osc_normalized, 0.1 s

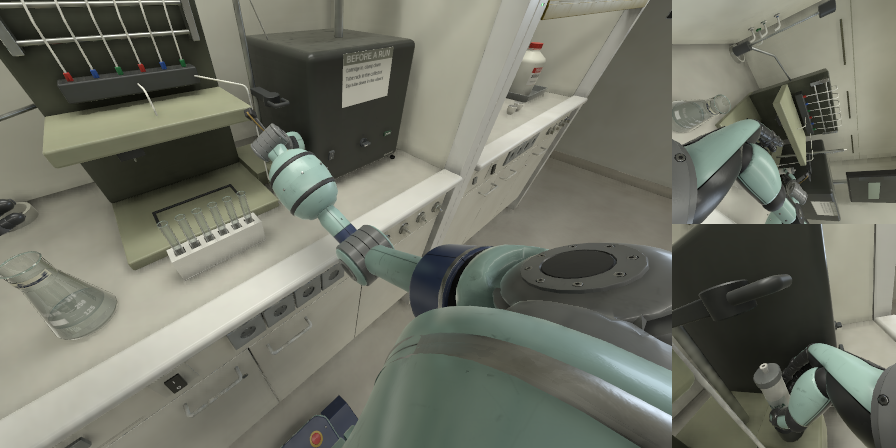R 768 -376 141, 77 1 -64, 1 -100 0, 31, tips 15 23 124, 22 70 126, 4 69 126, -12 64 122. L 471 98 351, 20 -97 17, -91 -11 40, 96, tips 15 12 123, 21 -106 124, 4 -106 125, -13 -107 122. Camera 113 -53 501, 56 -47 -68, -63 -77 1

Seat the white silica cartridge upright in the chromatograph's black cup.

[0.000, 0.000, 0.000, 0.000, 0.000, 0.000, 0.33, -0.001, -0.009, 0.002, 0.001, 0.007, 0.002, 0.000, 0.000, 0.000, 0.000, 0.007, 0.000, 0.000, 0.000, 0.000, 0.000, 0.000, 0.000, -1.00, 0.000, 0.000, 0.000, 0.000, 0.000, 0.000, 0.000, 0.000, 0.000, 0.000, 0.000, 0.000]
